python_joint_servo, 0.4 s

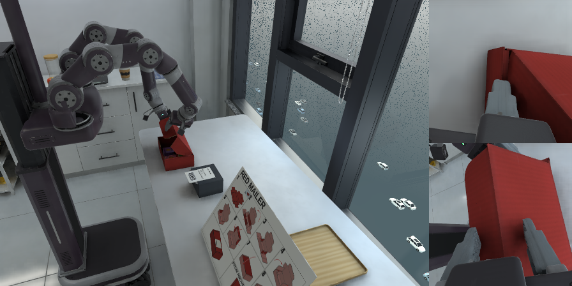R joints -4 51 26 74 -134 -56 66, 442 -26 180, -28 58 -76, 93 -2 -36, 57. L joints 3 47 45 85 -56 -29 49, 462 120 80, 35 -39 -85, -14 -92 36, 0. Torso joints 796. Base. Camera 226 -1199 838, 29 80 -53, 94 -33 1
right.servo_j([-0.076, 0.886, 0.457, 1.299, -2.334, -0.978, 1.153])
right.gripper.move(0.057)
left.servo_j([0.056, 0.815, 0.784, 1.484, -0.973, -0.514, 0.854])
left.gripper.move(0.000)
torso.move(0.796)
base.move(0.000, 0.000, 0.000)

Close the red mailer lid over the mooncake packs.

right.servo_j([-0.084, 0.803, 0.551, 1.383, -2.219, -0.843, 0.972])
right.gripper.move(0.068)
left.servo_j([0.050, 0.832, 0.788, 1.466, -0.959, -0.504, 0.845])
torso.move(0.795)
